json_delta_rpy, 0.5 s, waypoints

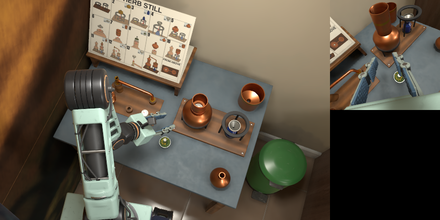R 428 -95 176, 50 -53 -68, -73 -69 0, 45. Base. Camera -2 -159 1416, 36 6 -93, 16 -99 0

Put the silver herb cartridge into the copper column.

{"arm": {"position": {"x": -51.0, "y": 10.5, "z": -69.6}, "rotation": {"roll": 0.1, "pitch": 0.8, "yaw": -3.4}, "grip": 0.29}}
